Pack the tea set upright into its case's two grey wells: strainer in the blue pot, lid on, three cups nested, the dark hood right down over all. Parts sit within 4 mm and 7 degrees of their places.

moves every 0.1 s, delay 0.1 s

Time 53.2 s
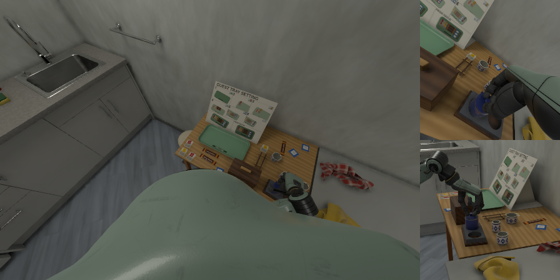C559 R596690292500600500556500583009t519540649i531569650m508567650r487551569e506666244

R499495500t500496500i500505500m500505500r500500501
R500489501t500493500i500509500m500510500r500499505
R502483505t500490500i500511500m500512500r500499506
R503480511t500489500i499512500m500513500r500499506
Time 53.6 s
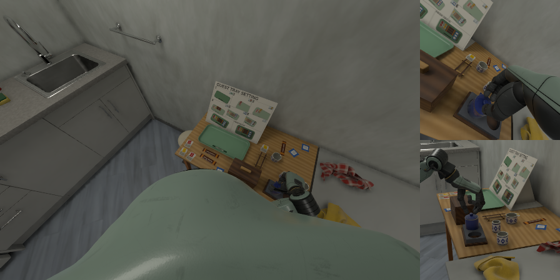C559 R596687292500600500556500583021t519535649i531575650m508575650r487550573e507666244

R507482524t500489500i499511500m500512500r500499505
R511487535t500489500i500511500m500511500r500499504
R513496544t500489500i500511500m500511500
R514504548t500489500i500511500m500511500
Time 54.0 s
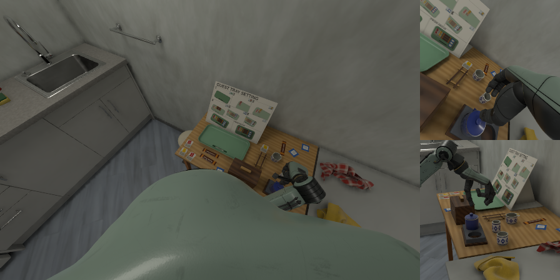C559 R599680304500600500556500583050t519521649i531590650m508590650r487548579e516665248

R515508549t500491500i500509500m500509500
R514511549i500506500
R514515548t500498500
R514519545m500501500
